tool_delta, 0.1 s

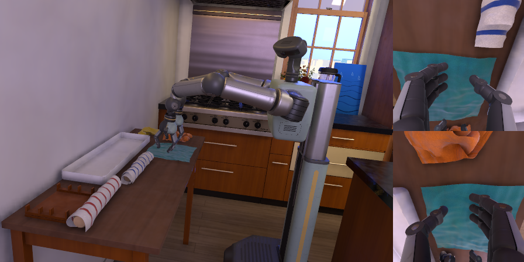R -102 489 1586, -12 99 2, 98 12 -14, 41, tips 0 -30 145, 23 29 147, 0 29 147, -23 29 147. L -128 489 1411, -13 99 2, -98 -13 14, 42, tips 0 31 145, 23 -29 147, 0 -29 147, -23 -29 147. Base. Camera 545, 2 27 96, 100 -8 0

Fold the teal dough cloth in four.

R499512512494500500501t500500500i500500500m500500500r500500500 L500488512507500500501t500500500i500501500m500501500r500501500 B500500500
